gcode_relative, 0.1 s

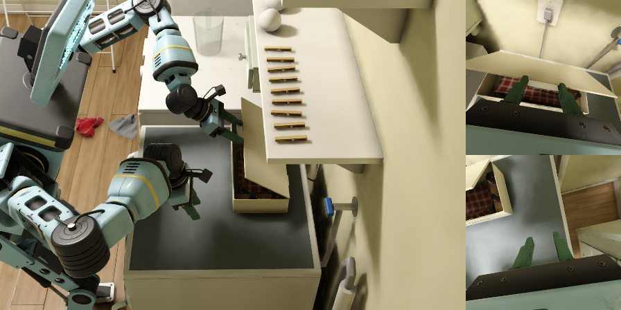R 486 -219 181, 34 0 -94, -1 -100 0, 39. L 610 73 179, 79 0 -61, -1 -100 -1, 60. Base. Camera 539 -1135 1359, 3 68 -73, 100 -3 2

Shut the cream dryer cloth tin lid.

T2 G91 G1 X-7.4 Y0.3 Z-14.6 A0.0 B1.0 C0.1 S56.9
